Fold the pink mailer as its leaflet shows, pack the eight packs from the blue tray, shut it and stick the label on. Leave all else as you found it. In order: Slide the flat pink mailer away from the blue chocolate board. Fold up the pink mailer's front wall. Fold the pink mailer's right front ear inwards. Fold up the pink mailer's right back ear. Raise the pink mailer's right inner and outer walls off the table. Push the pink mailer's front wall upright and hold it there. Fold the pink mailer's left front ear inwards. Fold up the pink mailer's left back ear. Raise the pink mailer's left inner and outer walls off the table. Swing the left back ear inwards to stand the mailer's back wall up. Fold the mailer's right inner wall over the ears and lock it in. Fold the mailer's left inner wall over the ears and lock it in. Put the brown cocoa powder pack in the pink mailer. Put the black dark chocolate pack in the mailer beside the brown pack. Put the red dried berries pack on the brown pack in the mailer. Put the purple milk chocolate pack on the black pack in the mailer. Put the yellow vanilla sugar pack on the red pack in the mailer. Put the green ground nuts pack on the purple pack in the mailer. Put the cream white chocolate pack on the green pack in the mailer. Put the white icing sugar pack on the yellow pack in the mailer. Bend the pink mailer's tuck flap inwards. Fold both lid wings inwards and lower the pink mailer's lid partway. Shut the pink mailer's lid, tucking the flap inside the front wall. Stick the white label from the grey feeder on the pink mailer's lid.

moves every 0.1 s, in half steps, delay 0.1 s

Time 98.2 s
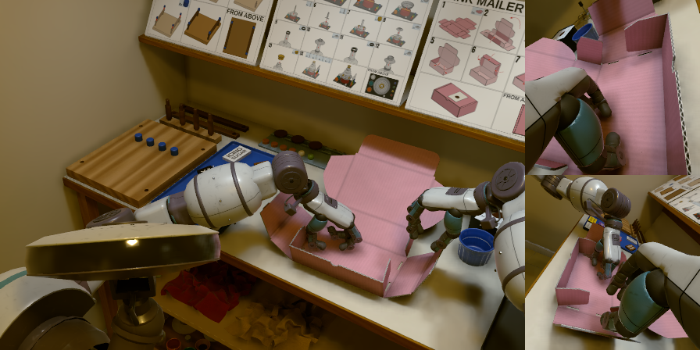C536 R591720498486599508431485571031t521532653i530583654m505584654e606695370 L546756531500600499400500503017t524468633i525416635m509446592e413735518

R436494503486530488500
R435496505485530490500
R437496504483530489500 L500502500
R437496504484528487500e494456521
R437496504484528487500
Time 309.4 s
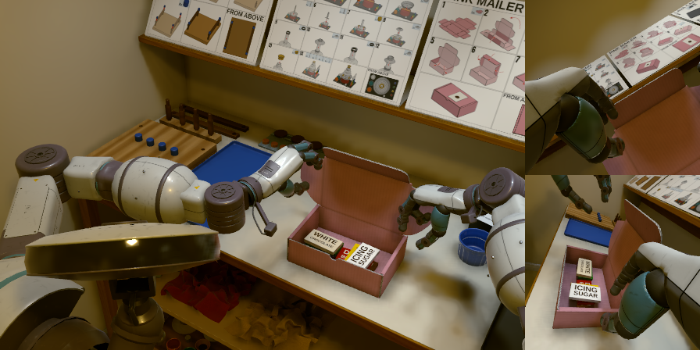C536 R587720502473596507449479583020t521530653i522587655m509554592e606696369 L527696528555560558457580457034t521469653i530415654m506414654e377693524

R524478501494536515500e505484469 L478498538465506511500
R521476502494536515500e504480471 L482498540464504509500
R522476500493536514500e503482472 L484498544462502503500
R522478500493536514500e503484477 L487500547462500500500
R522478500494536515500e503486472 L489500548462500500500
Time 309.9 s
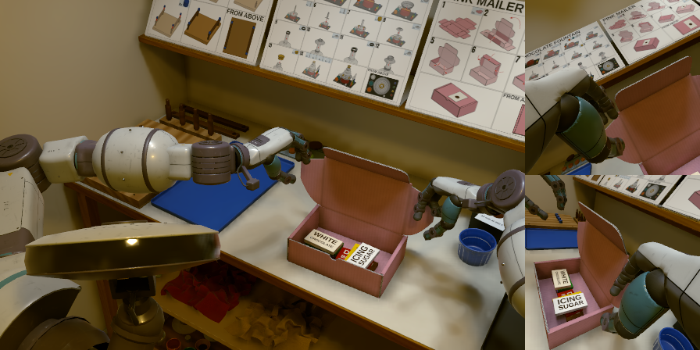C536 R592714503463592512480480596019t521530653i522586655m509555592e608692362 L521696536551579535448560440034t521469653i530415654m506414654e366686522

R522478500494534515500e502482474 L490500546463500501500
R522476500493534514500 L490500546463500501500
R522476500493536514500 L489502548462500503500
R521478499493536514500 L487502547461500502500e498490499
R521476499494536512500 L490502546462500500500e506490501
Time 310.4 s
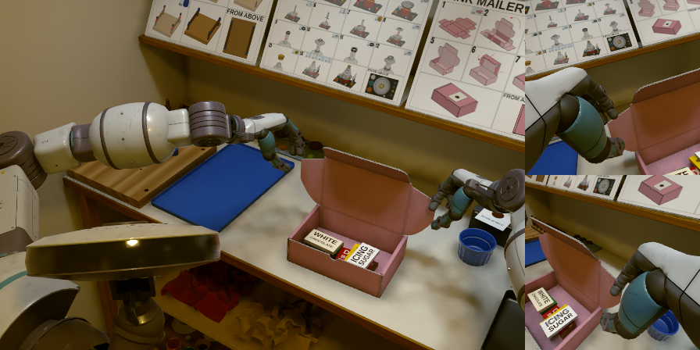C536 R598707503455587519518488598019t521530653i522586655m509555592e608687356 L518697548550587502447532421034t521469653i530415654m506414654e363684521

R521476499494536512500 L490502546463498501500
R521476502493534514500 L491506547465498502500
R520486522494528512500 L511508548472500501500
R514494543496522507500 L534510547479500501500
R501516555498512504500e496488543 L548524534
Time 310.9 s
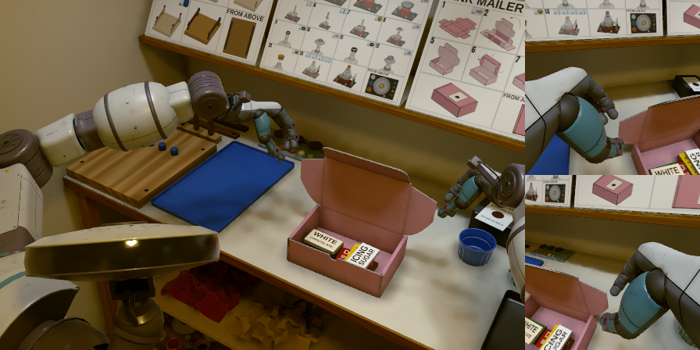C536 R604700505451582529548498588019t521530653i522586655m509555592e608682354 L517698559549583474447504415034t521469653i530415654m506414654e368684522

R490532551 L548534516
R489524530 L530524502
hold
L499498497
hold
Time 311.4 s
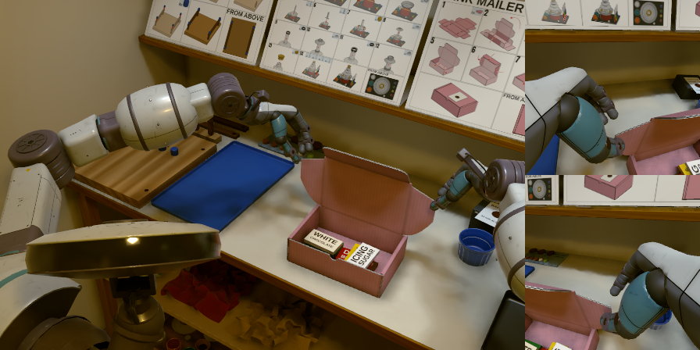C536 R603705515451582530553500585019t521530653i522586655m509555592e607681362 L526703564548582469447500415034t521469653i530415654m506414654e377685524

hold
hold
R500500500 L500500500498500499500
R499498497
hold
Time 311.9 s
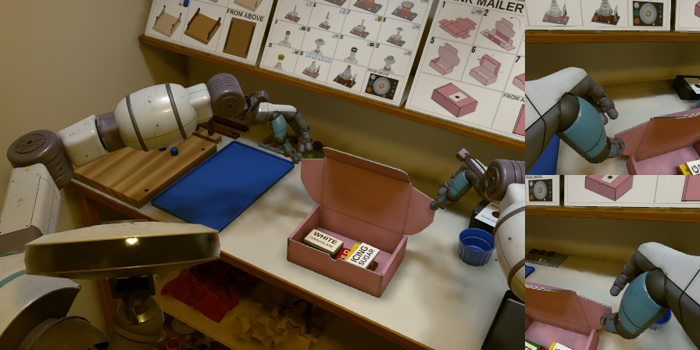C536 R603705515451582531553500585019t521530653i522586655m509555592e607681362 L526703564549582470447500415034t521469653i530415654m506414654e377685524

hold
hold
R493512505i500497500 L505512496t500499500i500501500m500501500
R485522508501500498500t500503501i501494500 L510522489503498499500t500496500i500504500m500504500
R482528509i501493500 L514528487m500504500
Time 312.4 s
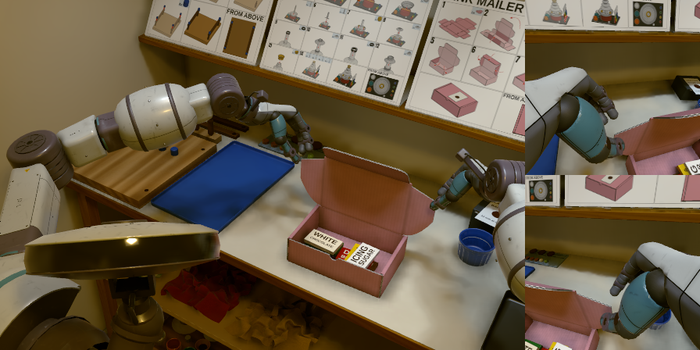C536 R602705515451582531553500585019t521530653i522585655m509555592e607681362 L526703563549582470447500415034t521469653i530415654m506415654e377686524

R483526507503500499500t500504501i501493500 L512526486503498499500t500496500i500504500m500504500
R483526507503500499500t500505500i501494500 L513526484t500496500i500504500m500504500e502502501
R483526507t500506500i501494500 L512522486503498499500i500504500m500504500
R491516504t500506500i501494500 L506514492t500496500i500504500m500504500
Rt500506500i500494500 Lt500496500i500504500m500504500
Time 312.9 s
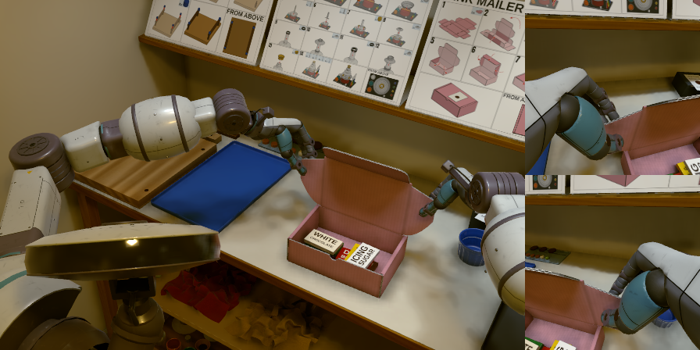C536 R598712517452582532553498585007t521537654i524575655m508555592e607684362 L529711560550582473449503414021t521463653i530421654m506421654e377687525

Rt500506500i501494500 Lt500496500i500504500m500504500
Rt500506500i501494500 Lt500496500i500504500m500504500
Rt500506499 Lt500496500i500504500m500505500
Rt500506499 Lt500496500i500505500m500505500
R498500499t500502499i500497499 Lt500496500i500505500m500505500
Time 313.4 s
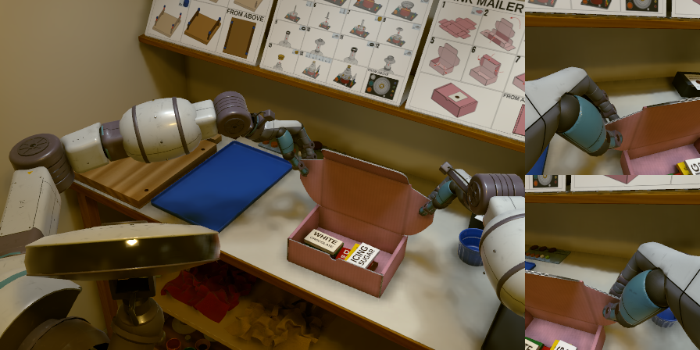C536 R598713517452582532553498585000t522546654i525567656m508555592e607685363 L530711559550582473449503414009t522457653i530428654m506428654e377688525

Rt500507498i501491497m500500499 L498498499t500496500i500505500m500505500
Rt501512496i502485495m500499496 Lt500496500i500505500m500505500
R500498500t502517494i503482493 Lt500498499i500501499m500500499
Rm500500496 Lt501491497i500504498m500502498
Rm500500496 Lt501485494i500507496m500503497
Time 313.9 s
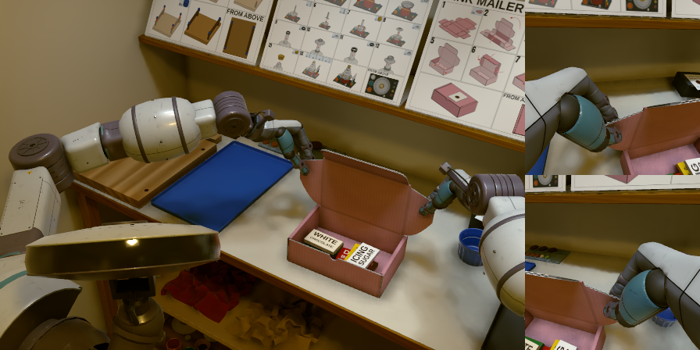C536 R597713517452582532553498585000t522547653i525565655m508554590e607685362 L529711559550582473449503414000t522454654i530434655m506433655e377688525

Rm500500496 Lt501485495i500509497m500505498
Rm500500496
R497500496501508498500 L497498496500492500500i499509497
R493500492503524499500m500500496e501482476 L496500491501476498500t501486495
R491498486502534501500e500474473 L494498486501466498500m501505497
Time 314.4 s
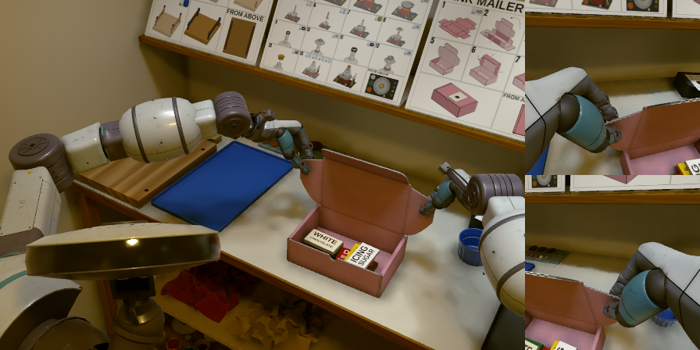C536 R597713517453582533555497584000t522548653i525565655m509554583e607684362 L529711559551582474451503413000t522452653i530434654m506433654e377688524

R489498486502538501500m500501497 L492498485501464498500
R489502487503538499500 L494500486501462498500
R488506489502538501500 L495504484501462498500
R484504487502538501500 L497504480499462497500
R479502485502538501500 L498502474499462497500t503486495i500507497m500508497e527494505
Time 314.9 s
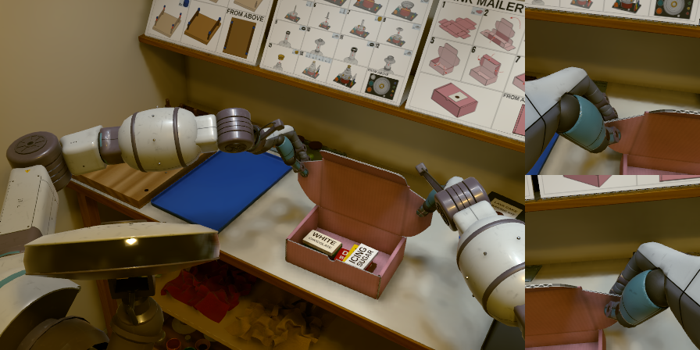C536 R595713514467581549580496560000t521548653i525565655m509555580e607680357 L528711556559581493482504402000t521452653i529435654m506431655e377686524

R474502485504538502500e499494511 L499502468499462497500e533492506
R472504485504536505500e498494517 L502504465497464496500e542494506
R467504490503536508500e497498528 L507504465492464494500e544498507
R465506493502534514500e496496534 L510504467488466492500e551500506
R463508497503532517500 L513506466485468490500e549502505
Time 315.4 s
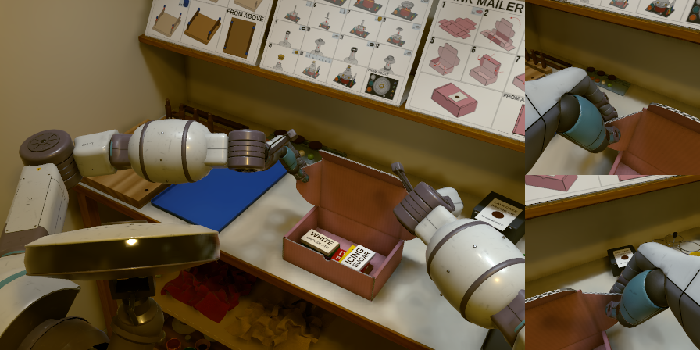C536 R591713510483578560596499529000t519549652i525566655m509555579e607680359 L527712550562578512517501402000t521451652i529433654m506433654e384686526

R461510498502532519500t505513496m500501499 L513506466485470490500i500512495m500504498
R462512499503528520500 L516508465485474490500i500512496m500503499
R462514503506524519500 L516512468487478486500
R466518505509522518500 L518516469486480484500
R466520509509520518500 L520520470486482484500t498487496
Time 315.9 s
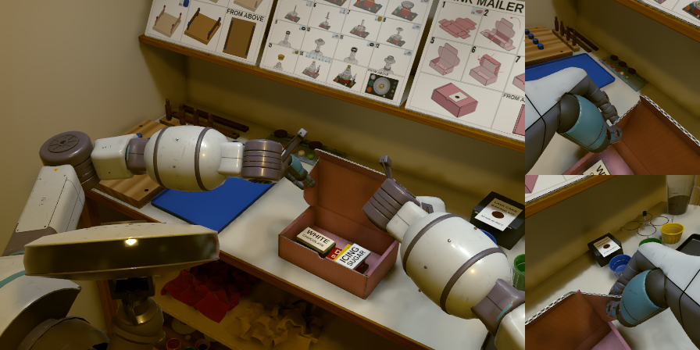C536 R584714509488573567599513504000t519550652i525567655m508556579e606680366 L529712544566573520541488410000t524452653i530429656m506434654e394688527

R467520508509518518500 L521522468486484484500e531518500
R466524505511516517500 L522524466489486483500t499484494e527518500
R467534499515512510500t502516495e500520509 L516534464497490483500e511528501
R465548489521506499500e503538495 L506550458509496482500e500538500
R468562484523502494500e506566485 L500562457515502483500e490556497
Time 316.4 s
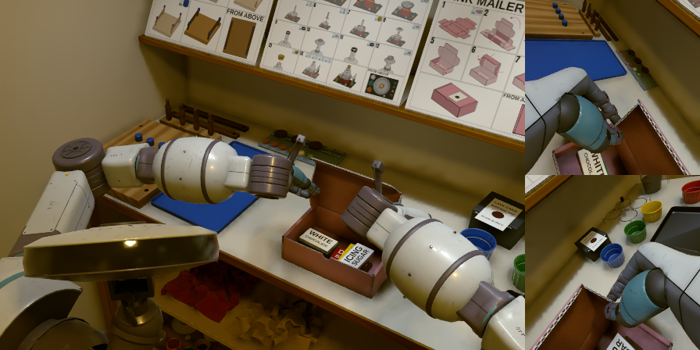C536 R576716507495562578595526485000t520547653i524569656m508556579e606684370 L530714537572562532557474422006t524455653i531427656m506430656e400693527

R475568483522498493500e504584479 L498566465516506486500e485576494
R480566483518496491500e501584476 L496564473515506488500e484578492
R480570483515496492500e498584477 L493566474514506489500e483580489
R484554487512494495500e498566479 L497550480511506492500e483564489
R490532497 L502528487e490536493
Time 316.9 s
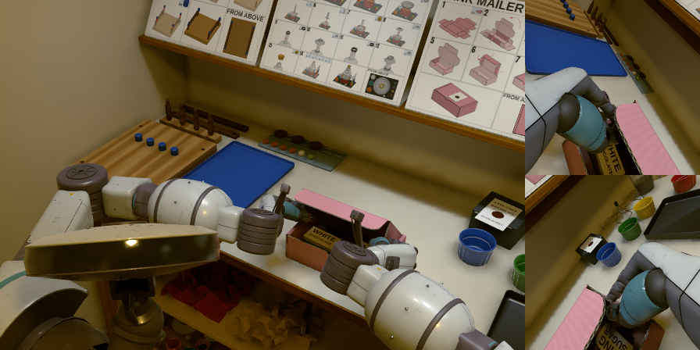C536 R572729501504545589597519486000t518546653i524570656m508556579e607703365 L527728530578545543556481419003t521453653i531426656m506432655e397710525

Lt503484495m500504498
hold
R494510504
R495510504498498504500 L505504498499506502500t501492497i499509497m500502499
R497510505498500504500e497516505 L504502502t500500499i500501500m501500500e492512498
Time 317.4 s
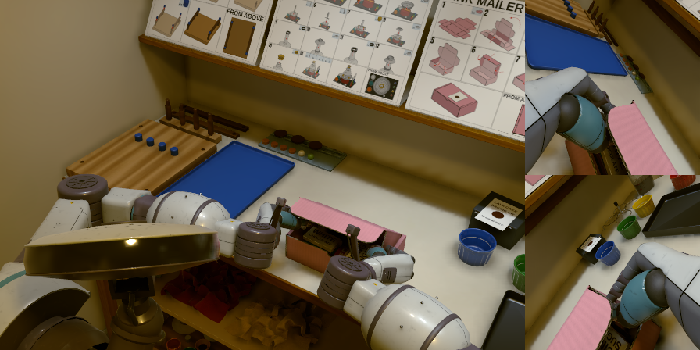C536 R571732500504542591598518487000t518546653i524570656m508556579e606707363 L526731529579543544555481419003t522453653i531426656m505433655e397714524

R497510505496500503500e497518505 L500502504500504504500t500501500i500499500m500499500e493520496
L499502506e493520496
L500500509503502504500t500501500i500499500m500498500e493516496
L497502510503502504500m500498500e491518495
L495500509503502504500t500505500i500496499m500494500e494518495
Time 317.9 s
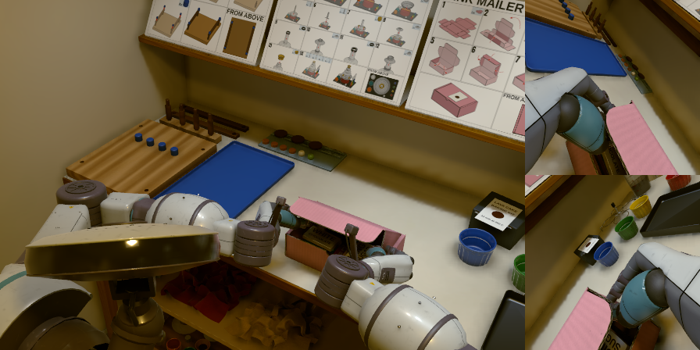C536 R571732500507542590597518484000t518546653i525569656m508556579e606709365 L526731530578544544555484418007t522455653i531424657m506432654e395718524

L495500509t500508500i500490499m500490500e494518495
L495500509501500503500t500511500i499487498e496518495
Rt506517495 L495498509503500504500t500511500i499492498m500489499e498518495
L496500507503500504500i499499499m500487499e498518495
L495500509t500503500i500502500m500492500e496518494
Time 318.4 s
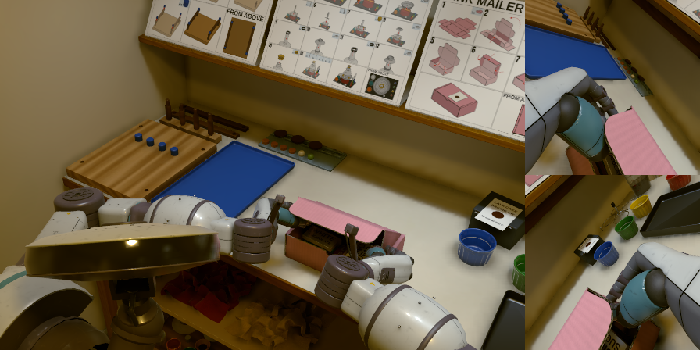C536 R571733500507542590597518484000t518546653i525569656m508556579e606709365 L524730532577546544555486418027t521465653i530413655m506422654e394723522

L493496505502498501500m500499501e496522494
L486490497e496530491
L476484485503498499500i500501500e489530490
L465480473506496496500m500501500e487540486
L450476474510496494500e477534484
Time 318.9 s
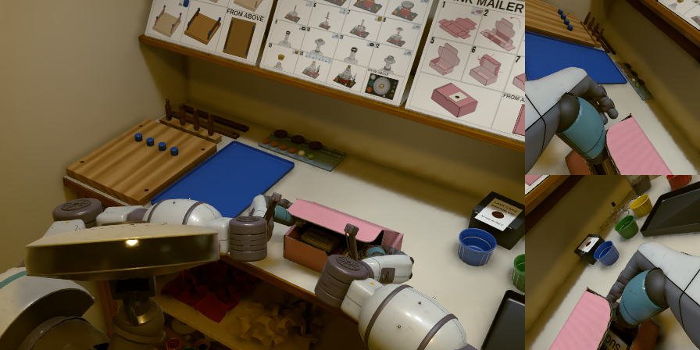C536 R571733501506542590597518485000t519546653i525568656m508556579e606709365 L521729532576546545556488418035t521470653i530414654m506414655e392730520

L439476487507496495500
L431476507
L425478524502500501500e412474495
L438478529503506508500e414462496
L467478521502514519500e441456501
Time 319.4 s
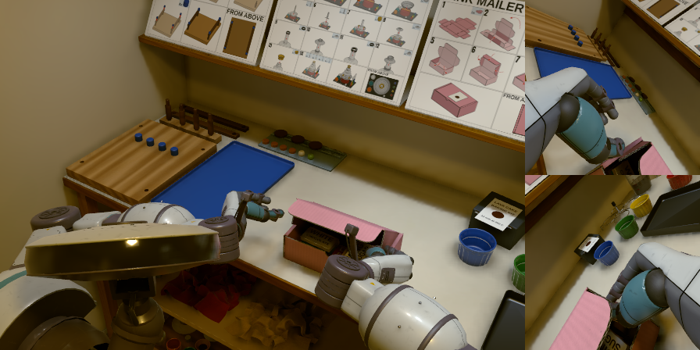C536 R571733501506543590597518485000t519546653i525568656m508556579e606709365 L504721530577541549557491418035t521470653i530415654m506414654e378731518

L492478512501518525500
L504478506501520530500
L506478505501522532500
L507478504502524530500e488440510
L507480504501522530500e490438511
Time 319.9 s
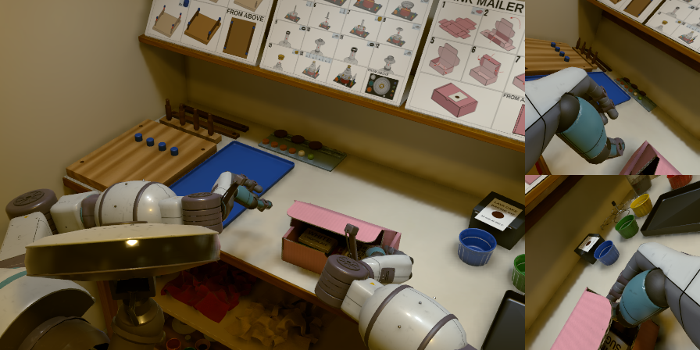C536 R571733501506543590597519485000t519547653i525567656m508556579e606709365 L500716533572558538544505410035t521470653i530415654m506414654e369720519

L508478506501522530500
L509480505500524531500
L509480505500524531500
L509480505501522530500
L510478503501522530500
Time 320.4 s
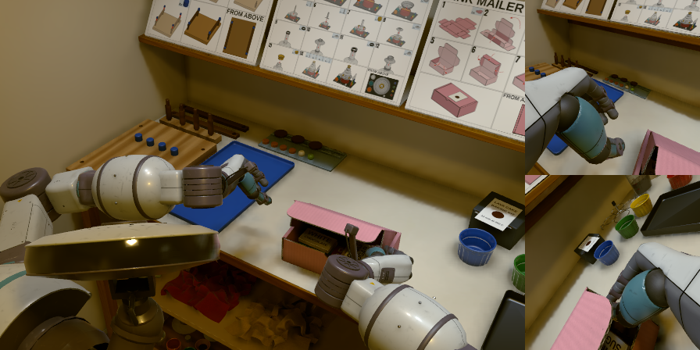C536 R571733501506543590597519485000t519547653i525567656m508556579e606709365 L502711534559577524521515403035t521470653i530415654m506414654e369707521

Rt504518494i503482494 L510478503502522530500
L512480504502522530500e520462508
L512482504501522530500e519458507
L512480504501522530500e519462507
L510480503501522530500
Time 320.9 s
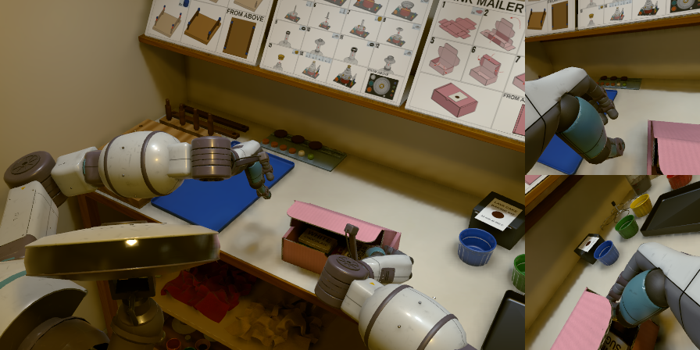C536 R571733501506543590597519485000t519546653i525566656m508556579e606709365 L504707534539591515496518402035t521470653i530415654m506415654e373698524

L513482500501522530500
L521482498500522527500
L535486493497524523500
L553488484494524517500
L570490477493524510500
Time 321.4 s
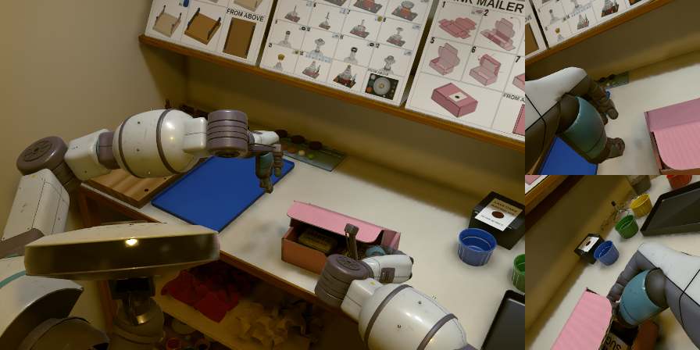C536 R571733501506543590597519485000t519546653i525566656m508556579e606709365 L508702533517598509470514405035t521470653i530415654m506414654e383690526

L584490471490524506500e576488505
L593492467487524503500e580490503
L595498463488522501500e579496500
L593504460489518499500e578502497
L583512457492512498500e570506495
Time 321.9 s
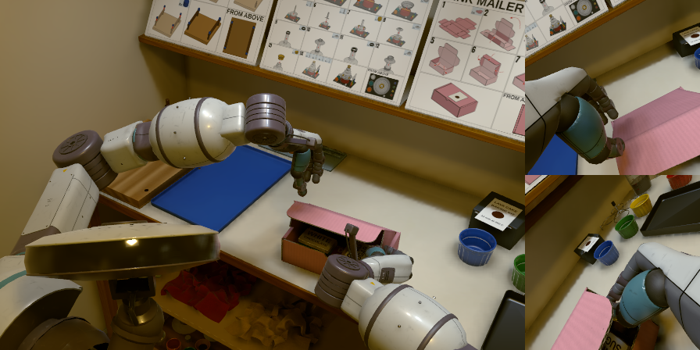C536 R571733501506543590597519485000t519546653i525566656m508556579e606709365 L530700524511599496449502414035t521470653i530415654m506414654e404687527

L568522454
L544532458
L518538469
L501530485
L497516496
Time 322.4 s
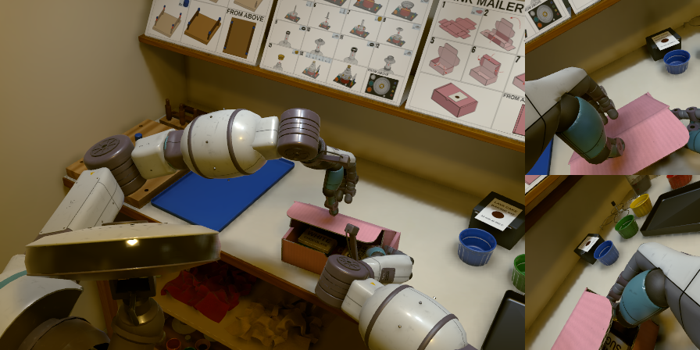C536 R571733501506543590597519485000t519546653i525566656m508556579e606709365 L545705514511599492445499417035t521470653i530415654m506414654e419690525

hold
hold
hold
R501500503496496498500t501509497i501492497e499506497 L500500500t500498500i500503500m500504500
R500498504495494493500t500501500i500501500e499510497 Lt500496500i500504500m500505500
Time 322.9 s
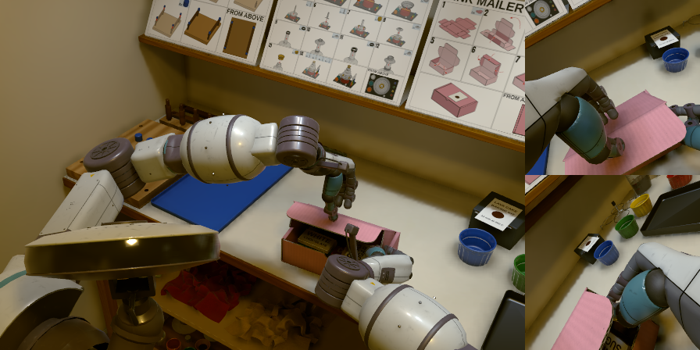C536 R571733501506543590597518485000t519546653i525566656m508556579e606709365 L545708512511599492445500416034t521470653i530415654m506415654e418691525

R502496505494492490500t500499500e499510497 Li500505500m500505500
R501494503493494492500e500512496 Lt500497500i500505500m500505500
R500490491496496495500i500502501e497520487 Lt500497500i500505500m500505500
R498484479501498498500t500501500i499503501e496530478 Lt500497500i500505500m500505500
R493478461506502496500t501497499i499507500m500500501e496540469 Lt500497500i500505500m500505500
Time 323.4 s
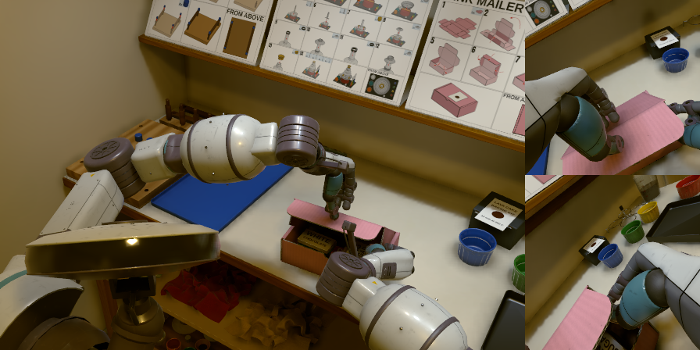C536 R571731501505547588599512488000t519543654i525567656m508556579e605713364 L545708513511599492445500416023t522465653i530422655m506422655e418691525

R496476446509504496500t502493499i498514500m500499506e494546459 Lt500497500i500505500m500505500
R514474438509504496500t502489498i499511499m500500507e495534439 Lt500496500i500505500m500505500
R535476437506504496500t502488499i499511498m500500507e504500421 Li500505500m500505500
R554478442505500496500t501490500i499509499m500501505e505474406 Lt499496500i500505500m500505500
R561480455499494493500t500491501i498510500m500498505e505462403 L498504499t500496500i500505500m500505500
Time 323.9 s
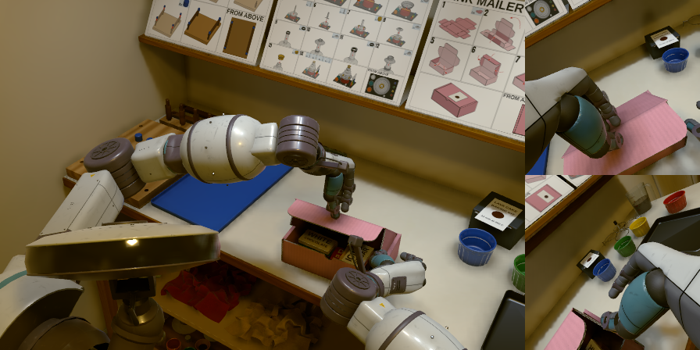C536 R575724485509541591599509486018t521530652i523581655m509556587e605720350 L545708512511599492445500416009t522460653i530430655m506430655e418691525

R549486478493486487500t500495501i499507500m500499505e501464424 L490518488500496500500t500496500i500505500m500500499
R531492500489480481500t500498500m500499504e501470451 L481536479500492500500t500496500
R520496515487476477500t500501500 L477544475500490500500t500496500e488516501
R516498517486474475500t500502500 L479548476500490500500t500496500e488516501
R515496519486474475500 L484546478t500496500
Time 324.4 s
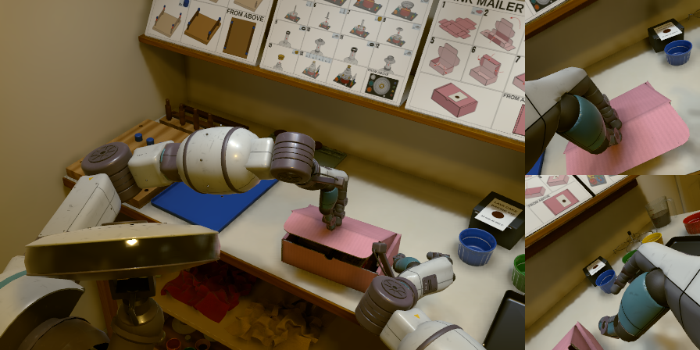C536 R585721483501548588600493503027t521524653i522590655m509554593e605711333 L541715508512599493450500413001t522454653i530436655m506430654e416694526

R514498516486474475500 L489552483499498502500t500496500
R515496519486472475500 L489552486t500499500i500501500m501500500
R514496521486472475500 L493546487t500495498i500505498m500502499
R514496521486474475500 L501506498t500494498m500503500
R515496519488474476500 L507464513t500496498i500503498m500501500e506476501
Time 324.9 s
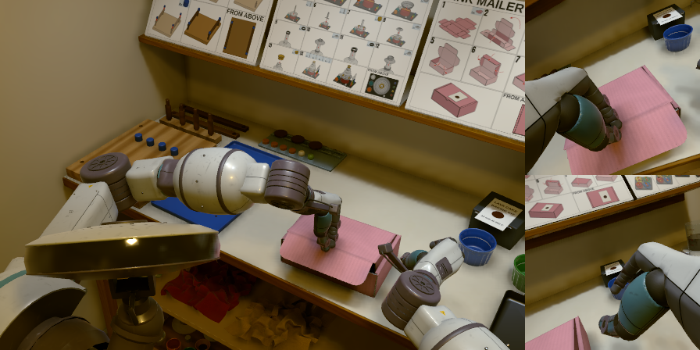C536 R589721487494559581593474526026t521526653i522590655m509554593e605707328 L539727504512599494451500413000t522452653i530436655m506431654e414701525

R515496519488472476500 L511442519t500498499i500502499e508464502
R512496520486472475500 L511440519e511466501
R512496520486472475500 L513444523e512468499
R514496521486474475500 L514446525
R514494521488474476500 L512448520
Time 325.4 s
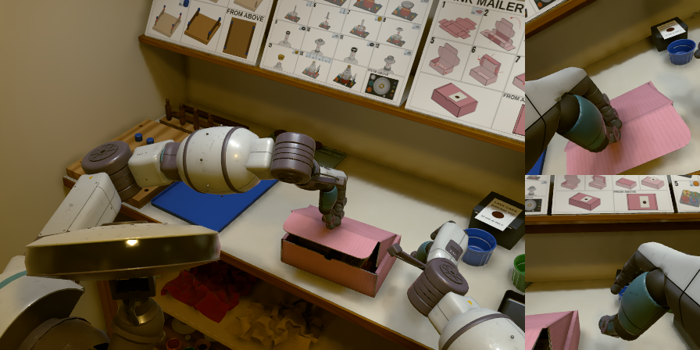C536 R592721492490571570575459552026t521526653i522590655m509554593e606703328 L541714509512599493451500413000t521451652i530436654m506432654e416693526

R511498522486474475500 L510452507
R512496520486474475500 L502464474501500503500
R512496520486472475500e504470518 L492476437504498505500e525472495
R515494519486474475500e505466521 L486484414504498505500e528474494
R513494518488474476500 L483488406504500506500e527454491
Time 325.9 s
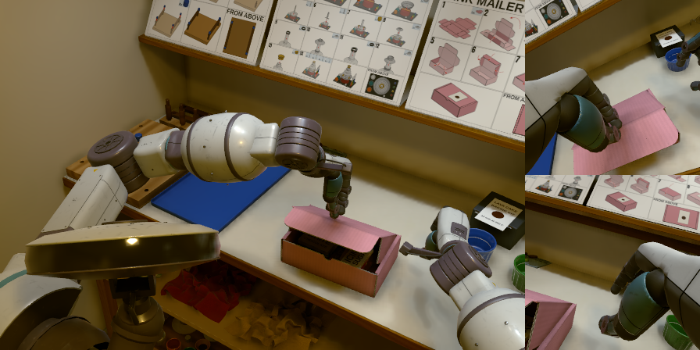C536 R596720497493582557545452575026t521526653i522590655m509554593e607697332 L542703503510599495452500412000t521451652i530436654m506432654e421686525

R512496520486474475500 L485502416504502506500e516434490
R511496522486474475500 L489518434502500505500e507430490
R508500524487472477500 L494554463e505478496
R502502530488470480500 L501574489e498522504
R494506538490470484500 L501558503
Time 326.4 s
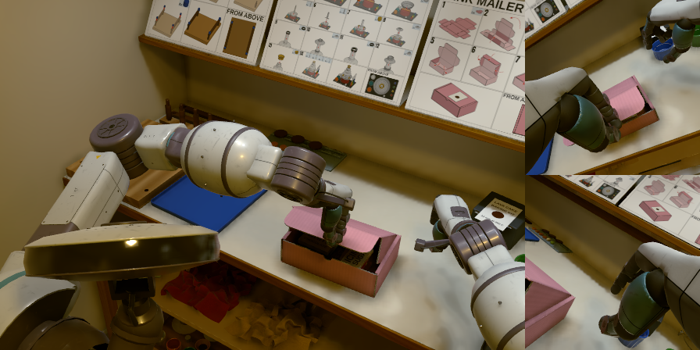C536 R599719502499589545514455588026t521526653i522590655m509554593e608689340 L539709485506600497452501412000t521451652i530436654m506432654e425674523

R485508546492466489500
R476510551495464493500
R471510557497462496500
R466516561498462499500
R467516564497462501500 L501502503
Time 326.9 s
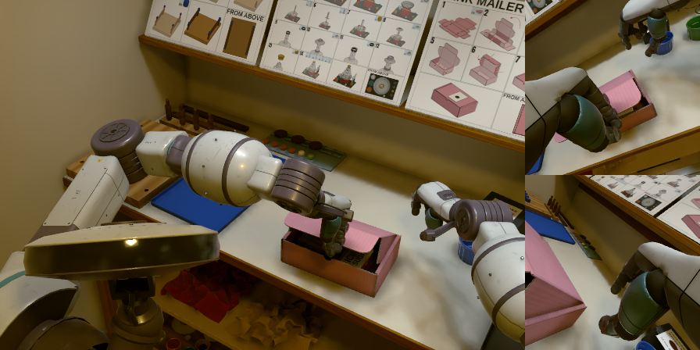C536 R593722516493592539481460590026t521526653i522590655m509554593e608688356 L539714486506600497452500412000t521451652i530436654m506432654e425678523

R467518564496462500500
R465516563498460499500
R464516560498460499500e474526603
R465522556496462498500
R465528547496464495500
